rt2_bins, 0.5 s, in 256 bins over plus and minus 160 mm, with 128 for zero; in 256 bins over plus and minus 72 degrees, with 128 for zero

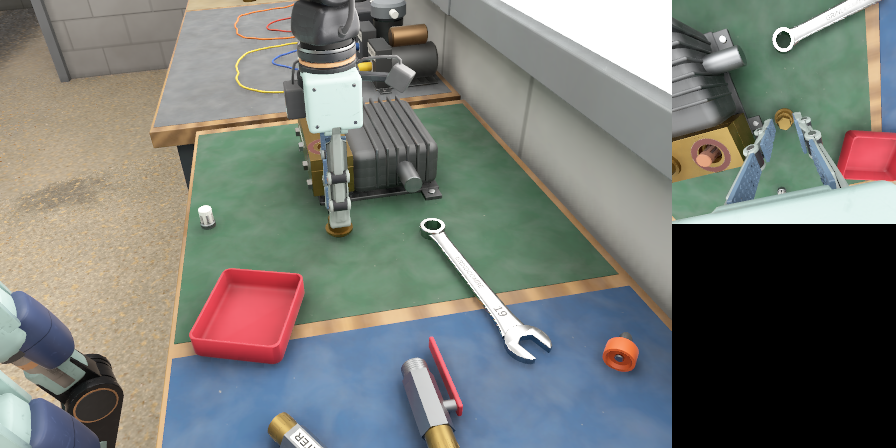R 480 -175 897, 0 0 -100, -38 -92 0, 34. Base. Camera 200 -681 1275, 39 71 -58, 86 -51 -6

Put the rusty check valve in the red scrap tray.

0 132 136 178 128 128 115 192 128 128 128
